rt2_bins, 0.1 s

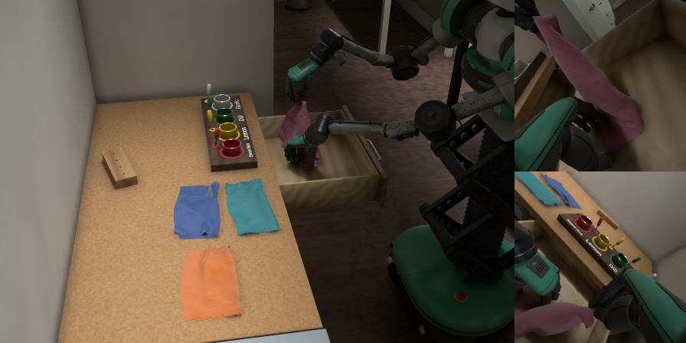R 592 -232 873, 9 0 -100, 97 24 9, 0, tips 13 44 123, 26 48 125, 3 49 125, -13 47 121, -28 49 110. L 589 -120 701, 2 -3 -100, -37 93 -3, 45, tips 15 -17 125, 21 -77 126, 4 -77 125, -12 -78 121, -28 -79 109. Base. Camera 949 1468 1763, -11 -82 -56, -99 14 -1

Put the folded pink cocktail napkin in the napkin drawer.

0 128 128 128 128 128 128 255 128 128 128 128 128 128 128 128 128 128 128 128 128 128 128 127 127 128 119 124 125 135 128 128 128 128 128 128 128 128 128 128 128 128 128 128 128 128 128 128
